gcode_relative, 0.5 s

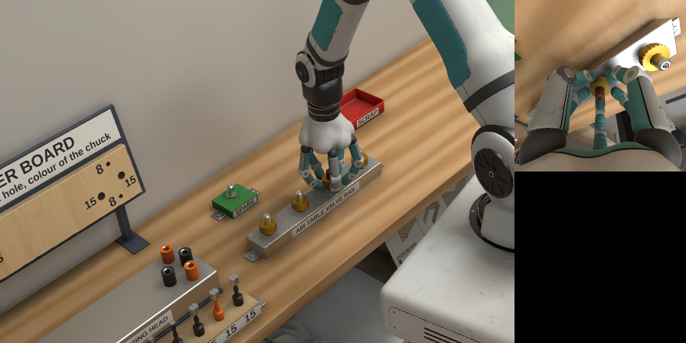R 521 -201 53, -1 0 -100, -99 15 1, 36, tips 0 -26 147, 25 -8 147, 16 22 147, -16 21 147, -25 -8 147. Camera -255 879 1065, 54 -60 -59, -80 -59 -12

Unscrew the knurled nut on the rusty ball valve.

G91 G1 X0.2 Y0.0 Z-1.8 A0.0 B0.0 C0.0 S14.2
M100 (thumb) 0.0 2.9 -0.4
M100 (index) -2.3 1.7 -0.6
M100 (middle) -1.9 -2.3 -0.7
M100 (ring) 1.8 -2.2 -0.6
M100 (little) 3.1 0.1 -0.5
